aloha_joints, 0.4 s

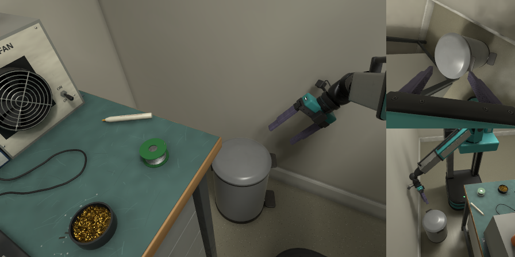R joints 73 58 177 42 -73 -26, 375 -488 513, 58 30 -76, -70 -30 -65, 100. Torso joints 561. Camera 282 174 1192, 43 -57 -70, -86 -50 -11
[1.280, 1.021, 0.177, 0.734, -1.277, -0.447, 0.78, 0.561]

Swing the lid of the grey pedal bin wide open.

[1.280, 1.026, 0.175, 0.733, -1.281, -0.444, 0.78, 0.517]
